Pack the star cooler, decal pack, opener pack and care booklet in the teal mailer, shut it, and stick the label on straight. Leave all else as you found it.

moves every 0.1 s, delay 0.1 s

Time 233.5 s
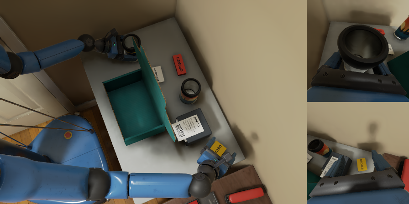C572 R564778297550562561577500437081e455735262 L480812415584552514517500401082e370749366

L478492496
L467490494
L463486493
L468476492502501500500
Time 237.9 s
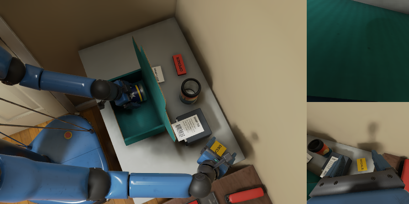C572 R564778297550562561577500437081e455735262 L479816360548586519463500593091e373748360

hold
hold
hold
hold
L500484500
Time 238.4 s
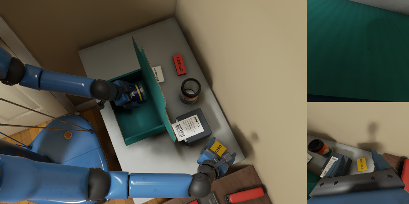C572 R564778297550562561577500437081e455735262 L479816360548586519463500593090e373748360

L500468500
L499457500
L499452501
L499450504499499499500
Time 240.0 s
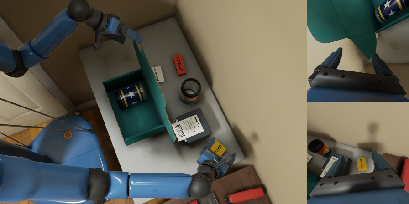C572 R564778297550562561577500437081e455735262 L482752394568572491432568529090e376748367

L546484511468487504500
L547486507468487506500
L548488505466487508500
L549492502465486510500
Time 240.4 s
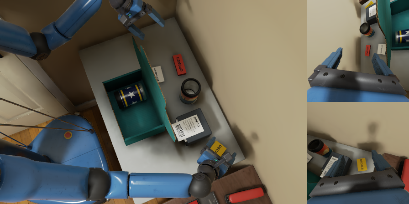C572 R564778297550562561577500437081e455735262 L503745399567568469426564479090e397740380

L550496500464485512500
L549499497464486513500
L545501494465487513500
L536502494472490512500
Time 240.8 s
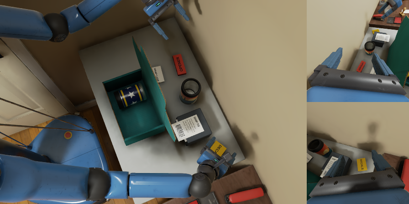C572 R564778297550562561577500437081e455735262 L524743399564557448426526438090e416726390

L525502495480493509500
L513501496490496505500
L503501498497498502500
L499501499
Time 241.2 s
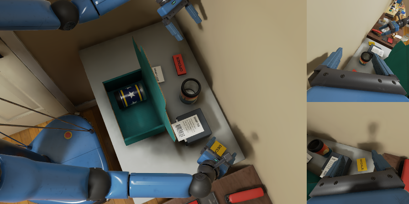C572 R564778297550562561577500437081e455735262 L534743397562550440431500428090e426715395

hold
hold
hold
L500501500
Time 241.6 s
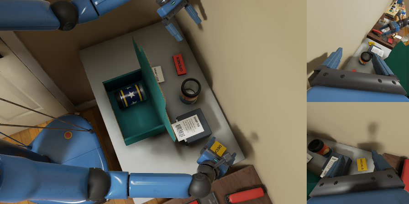C572 R564778297550562561577500437081e455735262 L533744397563550440431500428090e426715395

L501501500
L500501500
hold
hold
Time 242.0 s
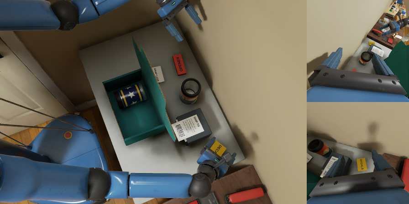C572 R564778297550562561577500437081e455735262 L534744397563550440431500428090e426715395

hold
R500501500 L500501500
R500506500e500507500 L500506500e501506500
R500514500e500515500 L500513500e501514500
R500521500e500520500 L500521500e500520500
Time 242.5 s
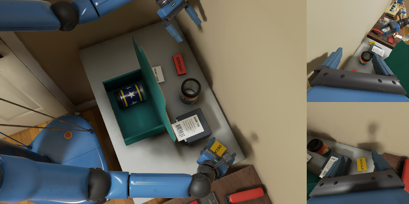C572 R564780297550562561577500437081e455735262 L534746397563550440431500428090e426716395

R500526500e500521500 L500526500e500520500
R500525500e500520500 L500525500e500520500
R500520500e500520500 L500520500e500519500
R500517500e500520500 L500517499e500519500
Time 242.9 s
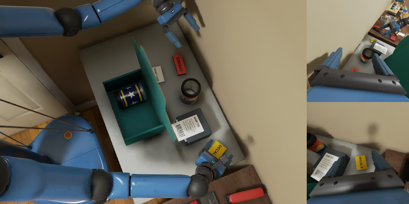C572 R564791297550562561577500437081e455744262 L534757397563550440431500428090e426724395

R499518500e499520500 L499518499e500520500
R499519500e499520500 L499519500e500519500
R500518500e499520500 L500519500e500519501
R500517500e500521500 L500517500e500520500
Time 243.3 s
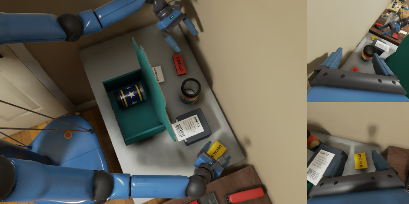C572 R564800297550562561577500437081e455753262 L534766397563550440431500428090e426733395

R500513500e499521500 L500513500e500520500
hold
hold
hold
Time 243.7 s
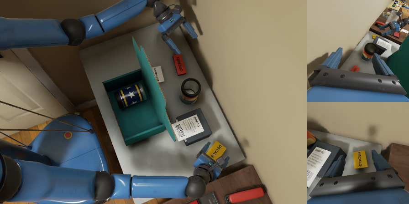C572 R564804297550562561577500437081e455761262 L534770397563550440431500428090e426741395

hold
R500501500
R500503500
R503513503
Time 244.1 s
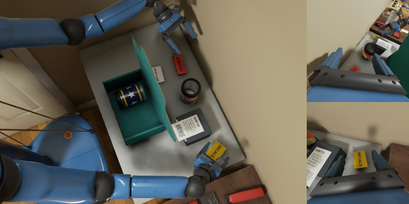C572 R564804297550562561577500437081e455760262 L534770397563550440431500428090e426740395

R506526507
R506530508
R506527507
R505521505
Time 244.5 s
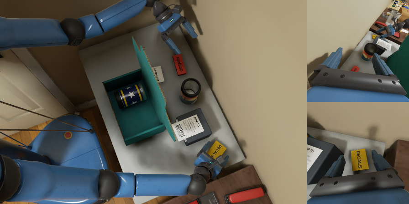C572 R566815300549562561578501437081e459757263 L534770397563550440431500428090e426740395

R503517504499501499500
R501510502
R500502501500500500500
hold
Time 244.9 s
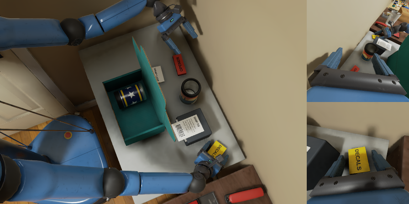C572 R568821301551562561577499436081e464754264 L534770397563550440431500428090e426740395

R500500500500500500471
hold
hold
hold
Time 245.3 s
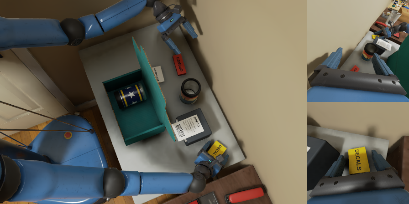C572 R568821301550562561577500436081e465753264 L534770397563550440431500428090e426740395

hold
hold
hold
hold
R499483500 L499500500
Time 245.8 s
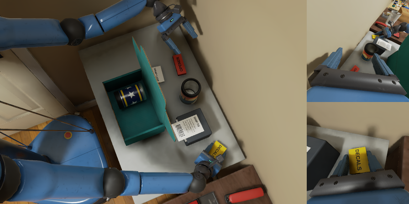C572 R568821302550562561577500436054e465753264 L534770397563550440431500428090e426740395

R498467499498498497500 L499500500500501500500
R495460495491492490500
R490461492483485483500
R488465490478480477500
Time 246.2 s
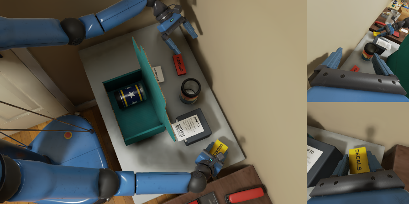C572 R567810301551562560580491441054e458758264 L534770397562550440430500428090e426740395

R487468489476478475500
R486470489474478475500
R486470489473477476500
R485472490473477478500
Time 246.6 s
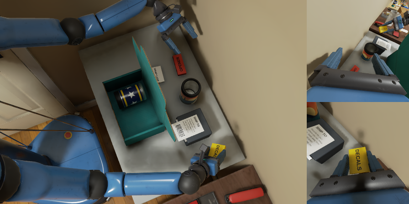C572 R561795296556563553581446479054e448764263 L534770397562550440430500428090e426740395

R485475490473477479500
R483480491472477479500
R482483492471476480500
R480487493470476482500
